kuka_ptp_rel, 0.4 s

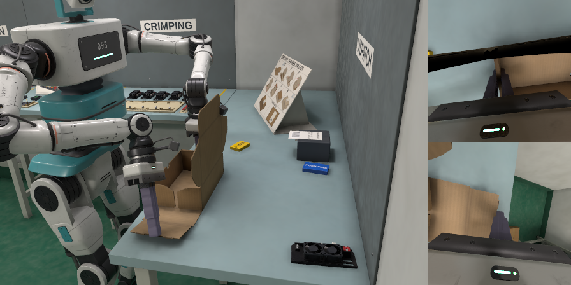R joints 59 55 -80 111 -138 92 50, 473 -346 38, 29 -38 -88, 6 -91 41, 0. L joints 84 18 -104 91 -96 74 -101, 441 43 35, 0 0 -100, 7 -100 0, 9. Torso joints 388. Base. Camera 883 -972 564, -34 86 -38, 94 34 -5

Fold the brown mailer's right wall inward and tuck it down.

R: PTP_REL {A1 5.00, A2 -7.33, A3 -4.86, A4 1.17, A5 -2.83, A6 12.19, A7 4.13}
L: GRIP(0.3)
